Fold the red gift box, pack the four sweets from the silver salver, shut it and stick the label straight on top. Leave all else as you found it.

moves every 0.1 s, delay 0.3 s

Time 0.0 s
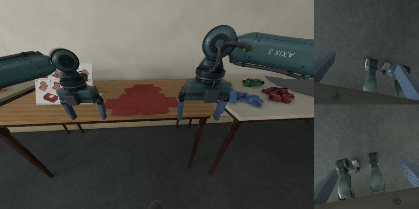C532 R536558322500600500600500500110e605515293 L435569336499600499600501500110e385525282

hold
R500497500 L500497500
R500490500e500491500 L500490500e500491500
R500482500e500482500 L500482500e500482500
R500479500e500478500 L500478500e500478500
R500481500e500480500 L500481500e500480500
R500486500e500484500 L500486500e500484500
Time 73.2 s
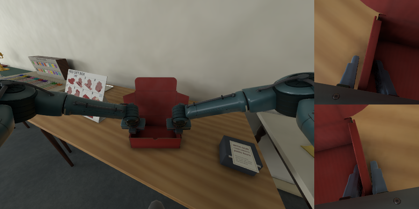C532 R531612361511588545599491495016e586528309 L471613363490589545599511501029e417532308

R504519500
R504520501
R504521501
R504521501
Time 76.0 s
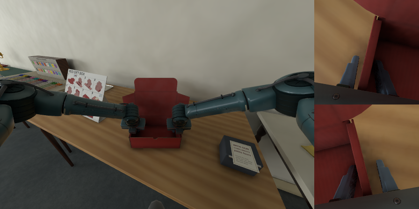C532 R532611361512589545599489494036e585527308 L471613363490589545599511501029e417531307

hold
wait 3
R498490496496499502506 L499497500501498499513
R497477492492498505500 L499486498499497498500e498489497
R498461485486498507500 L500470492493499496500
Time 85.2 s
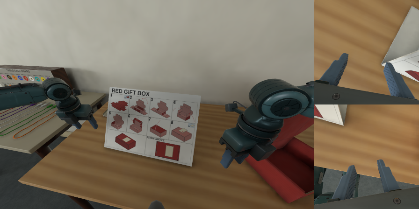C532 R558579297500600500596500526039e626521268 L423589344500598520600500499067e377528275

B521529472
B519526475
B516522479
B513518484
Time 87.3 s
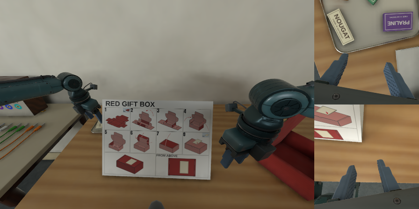C532 R558579297500600500596500526039e627521268 L429588361510598515583500445067e390529288

L529499518501540501500
L533499509501538501500
L535500502501535501500
L528500499501527501500
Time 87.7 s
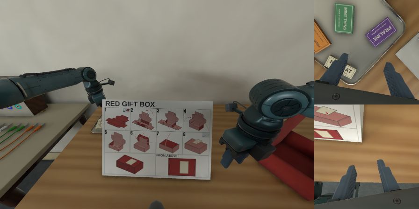C532 R558579297500600500596500526039e627521268 L439588374517598506536500407067e405531302

L519500499500517501500
L509500500500508500500
L503500500500503500500
hold
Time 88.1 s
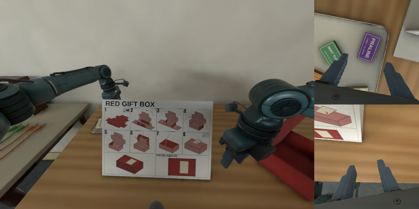C532 R558579297500600500596500526039e627521268 L452588375518598499493500400067e413533306

hold
L500508499e498500499
L499518498e496503498
L499527497
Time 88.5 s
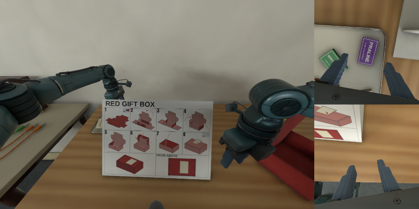C532 R558579297500600500596500526039e627521268 L454587375517598497485500401067e416533307

L500531496
L501526497
L500521498
L500521498
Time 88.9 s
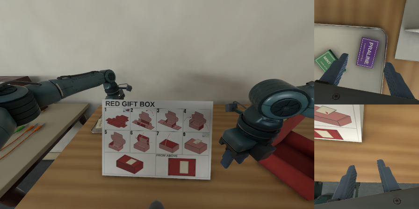C532 R558579297500600500596500526039e627521268 L454596374517598497485500401067e414537307

L500523500500499500496
L500522500
L500518500
L500510500500501500496
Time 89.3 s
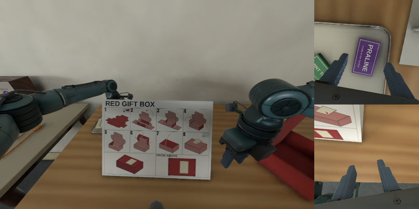C532 R558579297500600500596500526039e627521268 L454607373517598497486500401067e414542307

hold
hold
L500500500500499500496
hold
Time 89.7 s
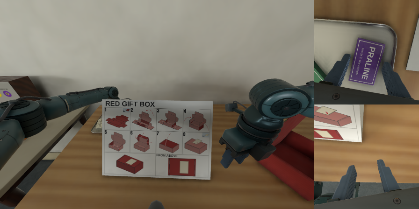C532 R558579297500600500596500526039e627521268 L454613373517598497485500401059e414545307

L500500500501500500496
hold
L500500500500500500496
hold
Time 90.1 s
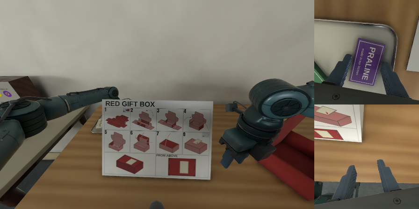C532 R558579297500600500596500526039e627521268 L454613373517598497486500401051e414545307

L500500500500500500496
hold
hold
L500500500500500500506
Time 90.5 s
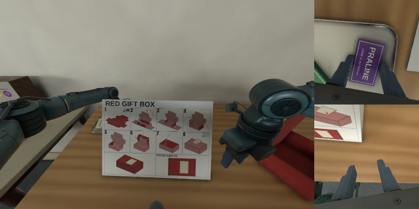C532 R558579297500600500596500526039e627521268 L454613373517598498486500401047e414545307

hold
L500497500
Re500500500 L500493500e501493500
L500487500
L500483500
L500484500
L500487500
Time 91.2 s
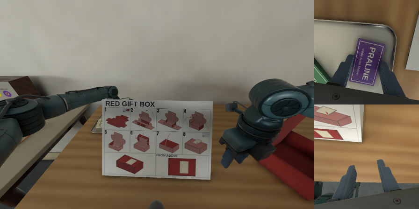C532 R558579297500600500596500526039e627521268 L454610373517598498486500401047e414542307

L500493500
L500498500
hold
hold
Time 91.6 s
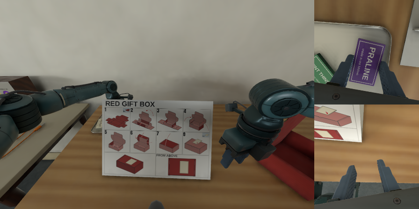C532 R558579297500600500596500526039e627521268 L454605373517598498486500401047e413540307

L503489498
L507476497
L511462495500499500500
L515451494499498500500e504475498
L517444493499498500500e507469497
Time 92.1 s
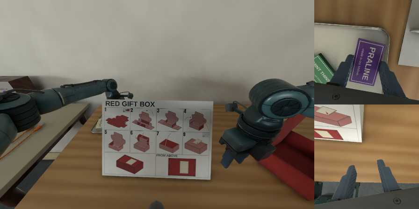C532 R558579297500600500596500526039e627521268 L456600372517598498486501401047e413538306

L518441492500498500500
L518441492500498500500
L519442492500498500500
L523444490499498500500e520473498
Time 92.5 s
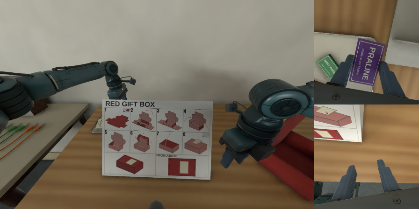C532 R558579297500600500596500526039e627521268 L462576370517599499490500401047e415526305

L529448488499498500500e523472496
L539458484500498500500
L547469480500497500500
L553479478
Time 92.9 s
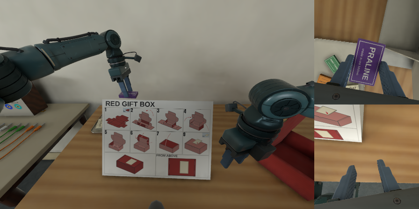C532 R558579297500600500596500526039e627521268 L473551365517599499493500400047e424514304

L556487477500498499500e528488499
L554492477500498499500e529489498
L549493479500498500500e530492498
L538494484e525495498
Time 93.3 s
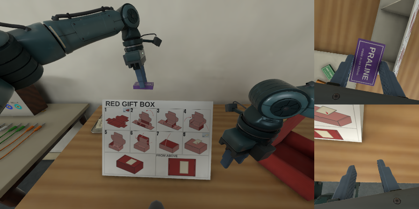C532 R558580297500600500596500526039e627521268 L495541356517599499497500400047e436507304

L526496489500499499500e517496499
L512498495
L503499499
hold
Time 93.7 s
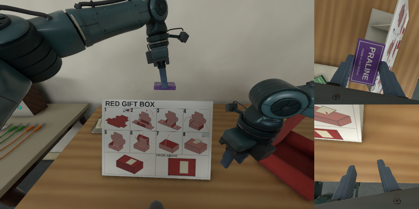C532 R558579297500600500596500526039e627521268 L513538348517599500499500400047e446504303

hold
B499499500
B498497501
B496494502
B494490503
B491487503
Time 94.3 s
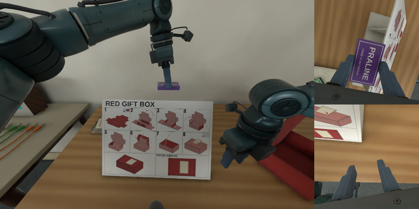C532 R558579297500600500596500526039e627521268 L513538348518598500499500400047e447504303

B489484504
B488481505
B486478506
B484476507
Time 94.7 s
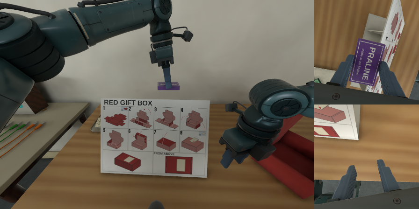C532 R558579297500600500596500526039e628521268 L513538348518598500499500400047e448504302

B483473508
B481471508
B480469508
B479467509
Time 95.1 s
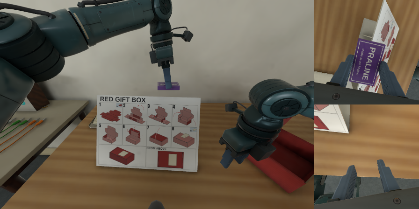C532 R558579297500600500596500526039e629521268 L513538348518598500499500400047e448504302

B478465509
B476464510
B476463510
B475462510
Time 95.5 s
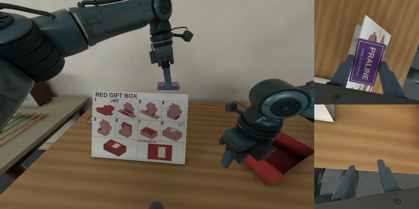C532 R558579297500600500596500526039e629521267 L513538348518598500499500400047e449504302

B475462510
B475461511
B475461511
B475462511
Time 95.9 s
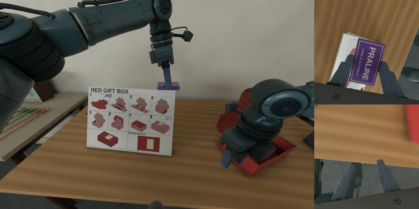C532 R558579297500600500596500526039e627521268 L513538348518598500499500400047e447504303

B476463510
B477463510
B477464510
B478466509
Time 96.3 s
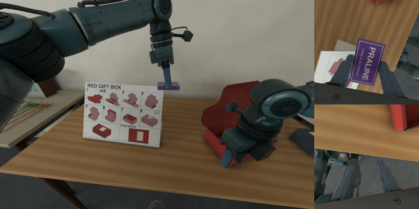C532 R558579297500600500596500526039e629521267 L513538348518598500499500400047e448504302

B479468509
B480469508
B481471508
B483474507
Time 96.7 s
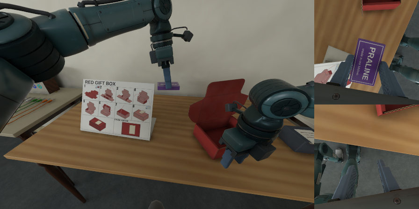C532 R558579297500600500596500526039e629521268 L513538348518598500499500400047e448504302

B485477506
B486479506
B488482505
B490485504
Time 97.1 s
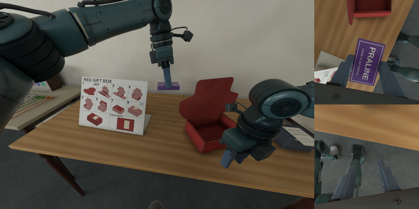C532 R558579297500600500596500526039e628521268 L513538348518598500499500400047e448504302

B492488503
B494491503
B497495502
B499498500
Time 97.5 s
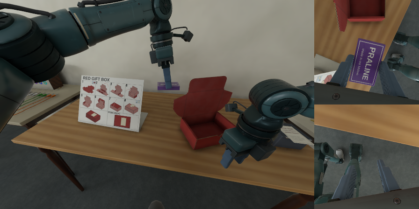C532 R558579297500600500596500526039e628521268 L513538348518598500499500400047e447504303

B500498500
B500496501
B499493502
B499489503
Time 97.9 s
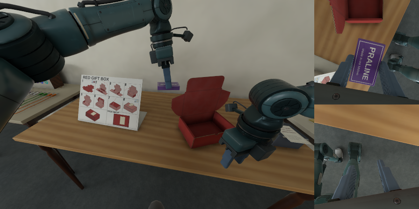C532 R558579297500600500596500526039e627521268 L513538348518598500499500400047e447504303

B499486504
B499484505
B499481506
B498478507
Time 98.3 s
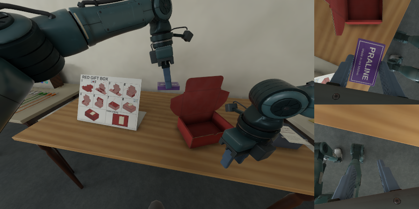C532 R558579297500600500596500526039e628521268 L513538348518598500499500400047e448504303

B498475507
B498473508
B498471509
B498469510
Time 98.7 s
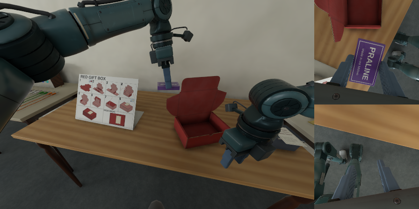C532 R558579297500600500596500526039e628521268 L513538348518598500499500400047e448504303

B498468510
B498466510
B498464510
B498463511
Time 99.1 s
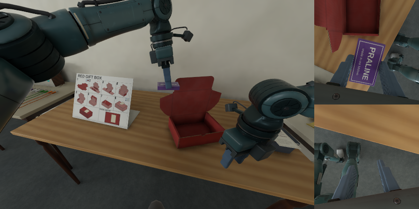C532 R558579297500600500596500526039e629521268 L513538348518598500499500400047e448504303

B498463511
B498462512
B498461512
B497461511
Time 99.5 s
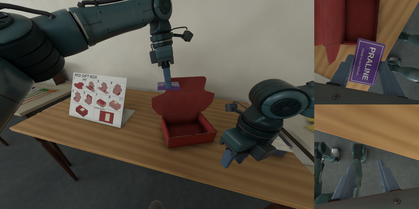C532 R558579297500600500596500526039e629521268 L513538348518598500499500400047e448504303

B497462511
B498462512
B498463512
B498464511
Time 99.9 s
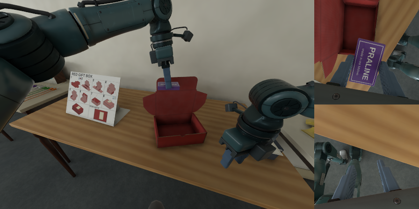C532 R558579297500600500596500526039e627521268 L513538348518598500499500400047e447504303

B498465510
B498466510
B498468510
B498470509
